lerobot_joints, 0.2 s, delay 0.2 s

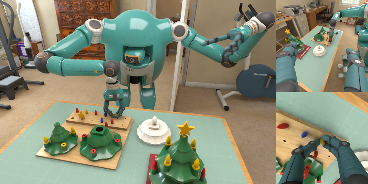R joints 82 57 -64 122 72 -90 -21, 407 -130 40, 0 1 -100, -21 98 1, 3, tips 0 -12 146, 12 8 148, -12 8 147. L joints 43 62 34 107 -56 95 -127, 428 290 365, 19 -89 -40, -98 -19 -4, 126, tips 0 75 145, 12 -74 147, -12 -74 147. Torso joints 387. Base. Camera 1129 -82 553, -87 8 -48, 8 100 1
{"right_j1.pos": 81.9, "right_j2.pos": 56.8, "right_j3.pos": -63.7, "right_j4.pos": 121.8, "right_j5.pos": 72.5, "right_j6.pos": -89.9, "right_j7.pos": -20.5, "right_grip.pos": 3, "right_thumb_x.pos": 0.0, "right_thumb_y.pos": -12.1, "right_thumb_z.pos": 146.2, "right_index_x.pos": 11.5, "right_index_y.pos": 8.5, "right_index_z.pos": 147.8, "right_middle_x.pos": -11.5, "right_middle_y.pos": 8.2, "right_middle_z.pos": 147.1, "left_j1.pos": 42.7, "left_j2.pos": 62.5, "left_j3.pos": 33.6, "left_j4.pos": 107.0, "left_j5.pos": -56.5, "left_j6.pos": 95.4, "left_j7.pos": -126.8, "left_grip.pos": 100, "left_thumb_x.pos": 0.0, "left_thumb_y.pos": 75.2, "left_thumb_z.pos": 145.4, "left_index_x.pos": 11.5, "left_index_y.pos": -74.1, "left_index_z.pos": 146.5, "left_middle_x.pos": -11.5, "left_middle_y.pos": -74.1, "left_middle_z.pos": 146.5, "t1.pos": 386.6, "forward.pos": 0.0, "left.pos": 0.0, "turn_left.pos": 0.0}

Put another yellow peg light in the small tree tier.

{"right_j1.pos": 82.4, "right_j2.pos": 57.1, "right_j3.pos": -63.2, "right_j4.pos": 122.2, "right_j5.pos": 73.3, "right_j6.pos": -90.5, "right_j7.pos": -20.2, "right_grip.pos": 0, "right_thumb_x.pos": 0.0, "right_thumb_y.pos": -6.3, "right_thumb_z.pos": 143.5, "right_index_x.pos": 11.5, "right_index_y.pos": 5.2, "right_index_z.pos": 145.0, "right_middle_x.pos": -11.5, "right_middle_y.pos": 6.9, "right_middle_z.pos": 145.4, "left_j1.pos": 42.7, "left_j2.pos": 62.5, "left_j3.pos": 33.6, "left_j4.pos": 106.9, "left_j5.pos": -56.5, "left_j6.pos": 95.4, "left_j7.pos": -126.8, "left_grip.pos": 100, "left_thumb_x.pos": 0.0, "left_thumb_y.pos": 75.2, "left_thumb_z.pos": 145.4, "left_index_x.pos": 11.5, "left_index_y.pos": -74.1, "left_index_z.pos": 146.5, "left_middle_x.pos": -11.5, "left_middle_y.pos": -74.1, "left_middle_z.pos": 146.5, "t1.pos": 386.6, "forward.pos": 0.0, "left.pos": 0.0, "turn_left.pos": 0.0}
